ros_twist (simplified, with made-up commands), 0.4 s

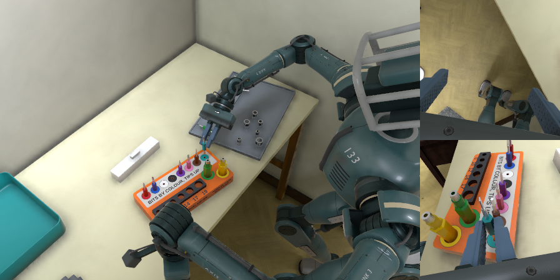R 502 -147 99, 32 77 -55, 92 -38 0, 13. L 490 351 251, 0 0 -100, 26 -97 0, 110. Base. Camera 384 666 1060, 8 -65 -76, -99 -13 1

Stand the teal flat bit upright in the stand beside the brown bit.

right_twist: {linear: {x: 0.000, y: 0.001, z: -0.008}, angular: {x: 0.12, y: -0.05, z: 0.12}}
right_gripper: {position: 0.001}
left_twist: {linear: {x: 0.000, y: 0.000, z: 0.000}, angular: {x: 0.00, y: 0.00, z: 0.00}}
left_gripper: {position: 0.110}
cmd_vel: {linear: {x: 0.000, y: 0.000}, angular: {z: 0.000}}
